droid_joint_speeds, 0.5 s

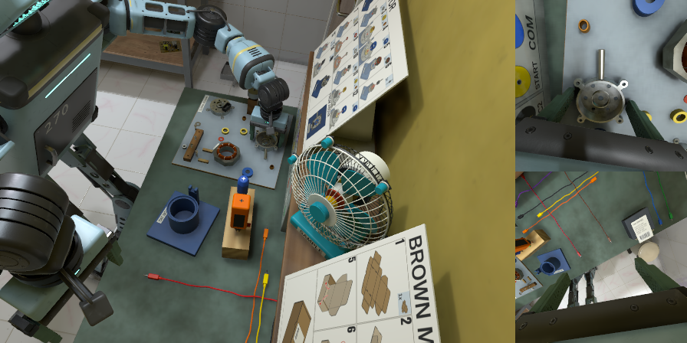R joints 150 52 -103 69 -74 116 -153, 499 -440 424, 0 -1 -100, -16 -99 0, 110. L joints 99 36 -89 72 82 -80 -51, 592 270 29, 1 0 -100, -100 -4 -1, 88. Torso joints 454. Base. Camera 728 -528 943, -11 58 -81, 95 30 9

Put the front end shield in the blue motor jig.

[-0.01, 0.01, 0.00, 0.01, 0.00, -0.01, 0.00, 0.00, 0.06, 0.01, -0.03, 0.03, 0.04, -0.03, 0.16, 0.36, 0.003, 0.000, 0.000, 0.000]
